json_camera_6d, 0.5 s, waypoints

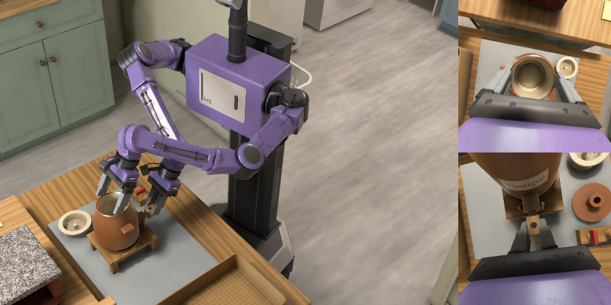R -239 174 1875, -41 86 32, -65 -52 56, 23. L -342 139 1726, -40 85 34, -64 -52 56, 83. Base. Camera 1498, 2 -75 -66
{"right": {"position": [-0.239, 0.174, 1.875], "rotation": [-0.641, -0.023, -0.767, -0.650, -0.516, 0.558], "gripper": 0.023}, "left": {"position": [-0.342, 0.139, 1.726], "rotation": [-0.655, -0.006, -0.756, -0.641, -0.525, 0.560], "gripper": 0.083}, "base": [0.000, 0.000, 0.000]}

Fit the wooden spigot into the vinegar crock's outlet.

{"right": {"position": [-0.256, 0.187, 1.866], "rotation": [-0.628, -0.049, -0.777, -0.650, -0.516, 0.558], "gripper": 0.000}, "left": {"position": [-0.342, 0.152, 1.737], "rotation": [-0.671, 0.030, -0.741, -0.642, -0.523, 0.561], "gripper": 0.083}, "base": [0.000, 0.000, 0.000]}
